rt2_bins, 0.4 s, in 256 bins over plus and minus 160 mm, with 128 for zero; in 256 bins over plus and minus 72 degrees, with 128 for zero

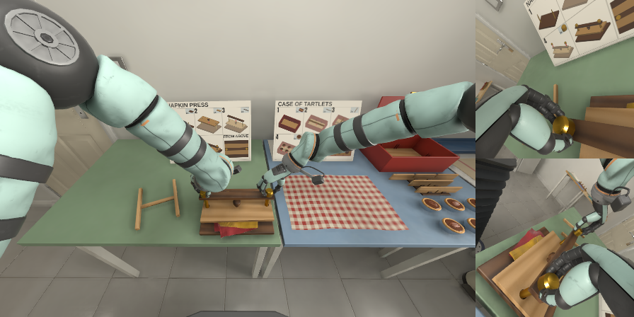R 480 -111 125, 0 0 -100, -8 100 0, 22, tips 12 24 104, 20 58 105, 5 59 105. L 478 118 127, 0 1 -100, -65 -76 0, 23, tips 12 -18 104, 20 -54 106, 5 -54 105. Base. Head 0 34. Camera 152 -1 571, 74 0 -67, 0 -100 0

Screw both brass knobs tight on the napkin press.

0 128 129 128 128 127 43 236 129 132 127 129 127 128 128 127 127 128 129 128 128 128 44 240 128 117 125 127 133 126 128 133 126 128 128 128 128 128
